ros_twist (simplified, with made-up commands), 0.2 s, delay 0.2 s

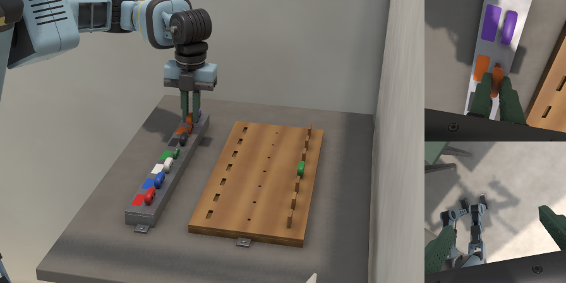R 331 -320 332, 0 0 -100, 0 -100 0, 110. L 248 529 70, -1 0 -100, 83 56 0, 12. Base. Camera 1327 -462 720, -64 63 -44, 70 72 1

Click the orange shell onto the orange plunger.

right_twist: {linear: {x: 0.000, y: 0.000, z: 0.000}, angular: {x: 0.00, y: 0.00, z: 0.00}}
right_gripper: {position: 0.110}
left_twist: {linear: {x: -0.002, y: 0.000, z: -0.044}, angular: {x: 0.00, y: 0.00, z: 0.00}}
left_gripper: {position: 0.000}
cmd_vel: {linear: {x: 0.000, y: 0.000}, angular: {z: 0.00}}
